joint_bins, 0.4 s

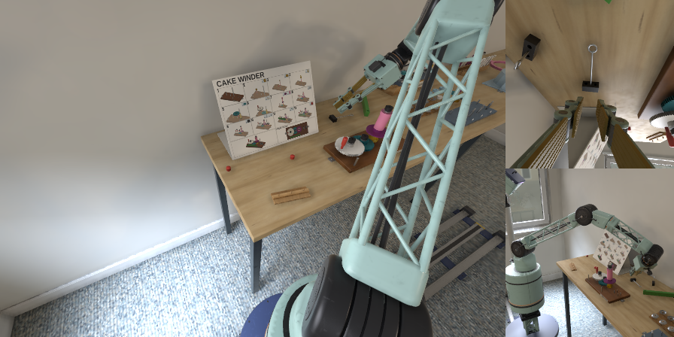R joints 56 58 61 32 94 41, 659 -599 78, 18 69 -70, -97 25 1, 30. Torso joints 29. Base. Camera 51 173 608, 61 -31 -73, -46 -89 0

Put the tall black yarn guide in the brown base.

129 136 118 131 140 126 82 128 128 128 128
